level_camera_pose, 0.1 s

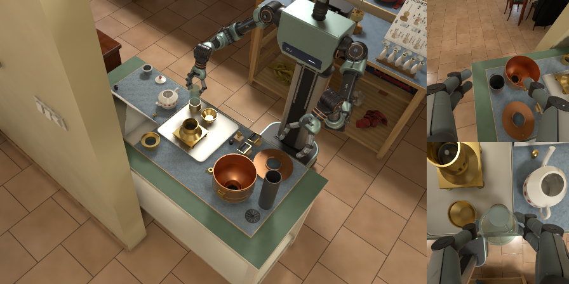R -45 1505 1499, -17 97 -19, -76 0 65, 50, tips 0 -34 145, 12 33 146, -12 33 146. L 355 1229 927, -58 70 -41, -58 0 82, 89, tips 0 54 146, 12 -52 147, -12 -52 147. Base. Camera 1664, 3 80 61, 100 -4 0
R489876625483597481424500565050t500500500i500500500m500500500 L589807482442570459442500582089t500500500i500500500m500500500 B500500500

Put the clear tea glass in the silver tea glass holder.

R489877625484597481423500564035t500514497i500490498m500490498 Li500500501m500500501
